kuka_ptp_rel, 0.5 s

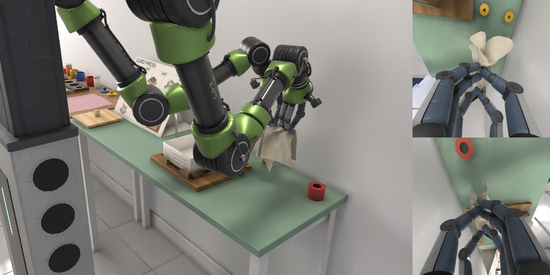R joints -12 18 106 -3 -84 -163, 604 -101 213, 0 15 -99, -100 5 0, 0, tips 0 -5 146, 12 7 146, -12 4 148. L joints -25 24 96 -8 -81 -156, 607 -33 213, -1 -15 -99, 100 -5 0, 0, tips 0 7 146, 12 -9 146, -12 -5 147. Torso joints 657. Base. Camera -295 -753 631, 60 70 -39, 76 -65 1

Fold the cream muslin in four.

R: PTP_REL {A1 0.54, A2 -0.21, A3 0.28, A4 0.51, A5 0.02, A6 -0.32}
L: PTP_REL {A1 -0.49, A2 0.21, A3 -0.28, A4 -0.49, A5 -0.04, A6 0.32}
SET_base({forward 9.9, left 134.3, turn_left -0.10})
